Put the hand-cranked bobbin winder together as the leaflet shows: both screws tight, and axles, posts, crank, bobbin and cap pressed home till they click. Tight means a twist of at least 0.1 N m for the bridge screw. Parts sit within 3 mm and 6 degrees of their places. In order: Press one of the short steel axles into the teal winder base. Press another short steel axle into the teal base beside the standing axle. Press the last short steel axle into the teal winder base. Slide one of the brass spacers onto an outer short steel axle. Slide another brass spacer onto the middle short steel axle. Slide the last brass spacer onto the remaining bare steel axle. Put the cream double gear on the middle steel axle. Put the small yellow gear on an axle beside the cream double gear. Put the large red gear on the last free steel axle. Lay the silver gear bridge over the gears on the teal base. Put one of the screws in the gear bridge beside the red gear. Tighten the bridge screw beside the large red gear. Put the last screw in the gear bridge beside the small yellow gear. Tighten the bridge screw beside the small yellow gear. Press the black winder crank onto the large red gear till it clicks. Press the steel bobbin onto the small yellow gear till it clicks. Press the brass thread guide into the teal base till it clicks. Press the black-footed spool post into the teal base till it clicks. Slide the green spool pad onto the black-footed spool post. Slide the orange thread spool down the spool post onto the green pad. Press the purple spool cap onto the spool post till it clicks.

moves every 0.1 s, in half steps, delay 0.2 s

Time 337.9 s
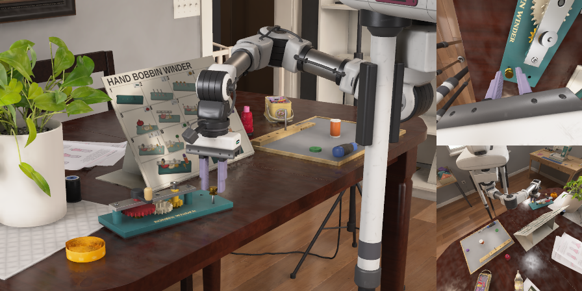C515 R499629631498600502408498539028e539561713

R531454590500524498500
R533470598500528500500e580490571
R535482601500528500500
R534492603500528498500
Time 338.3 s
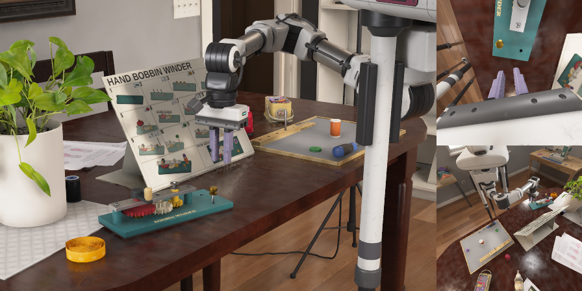C515 R504617649499600502415498553020e554556727

R534498603500530498500
R536500603500530498500
R536500603500528500500
R536500603500528500500
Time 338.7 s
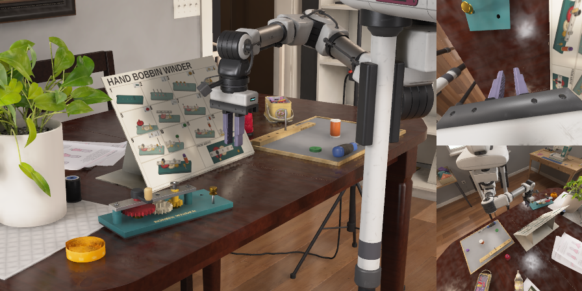C515 R512616671499600502429498571020e574557740

R537500601500528500500
R535498601500530498500
R534498603500530498500
R534498605500528500500
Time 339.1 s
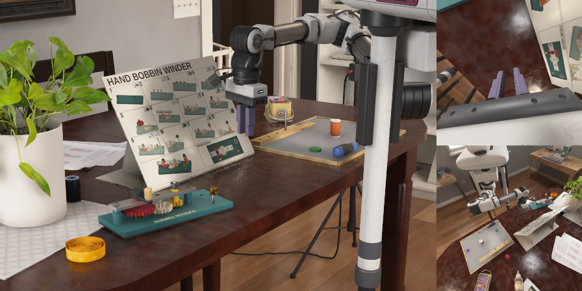C515 R520615693499600501446499584020e595558747

R536500603500528500500
R536500603500530500500
R534500603500530500500
R534498603500528500500
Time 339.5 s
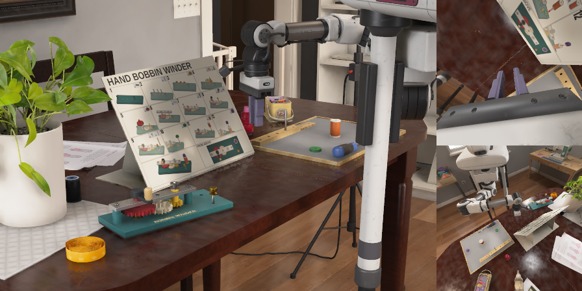C515 R528615715500600501465499594020e614560748

R536498603500528498500
R536498603500528498500
R534500603502530500500
R534500603502530500500e536512495
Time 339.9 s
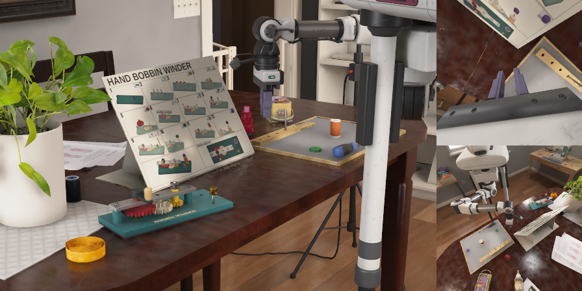C515 R536615738500600500487500599020e626562747

R536498603500528500500
R536498603500528500500
R535500601502528500500
R534500596502528500500
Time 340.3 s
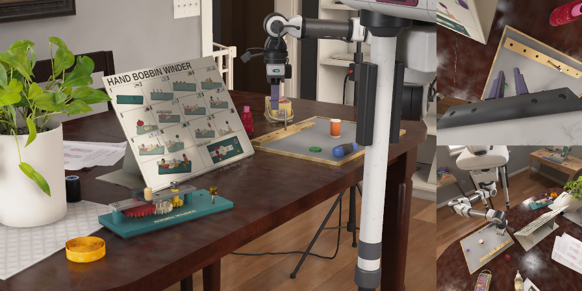C515 R544614760500600500508500600020e633564746

R531498590500526500500
R524498572500520500500
R516500550502514500500
R509500526
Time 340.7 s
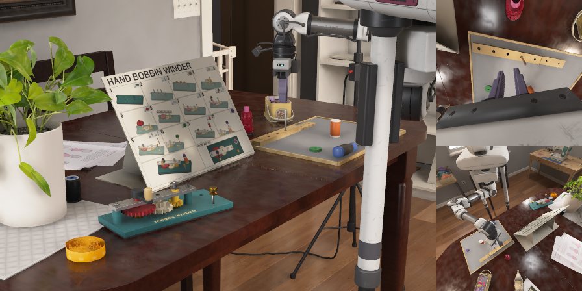C515 R551614780500600499528501596020e634565746

hold
hold
hold
R500522500
